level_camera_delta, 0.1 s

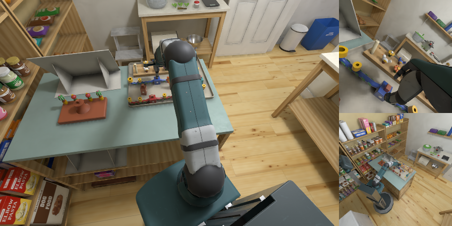R -83 682 803, -7 100 -1, -13 0 99, 29, tips 15 16 124, 16 77 125, 6 43 74. Base. Head -29 54. Camera 768, 0 81 58, 100 0 0

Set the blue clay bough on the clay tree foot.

R501502500500500500501t500500500i500500500m500500500 B500500500 E501500
